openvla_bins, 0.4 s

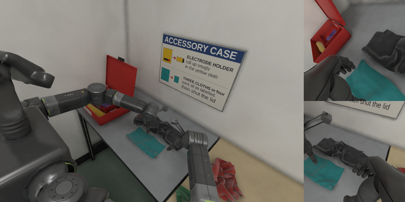R 103 216 730, -52 59 62, 57 -30 77, 60, tips 15 9 125, 21 84 125, 4 84 125, -13 85 122, -27 87 110. L -48 168 928, -4 86 51, 49 46 -74, 79, tips 15 0 124, 21 -93 125, 4 -94 125, -13 -94 122, -28 -95 107. Base. Camera 1559, 5 -83 -55

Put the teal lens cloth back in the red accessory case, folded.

128 128 128 128 128 128 158 128 128 128 128 128 128 128 128 128 128 128 128 128 128 128 140 150 131 138 90 108 208 128 128 128 128 128 128 128 128 128 128 128 128 128 128 128 128 128 128
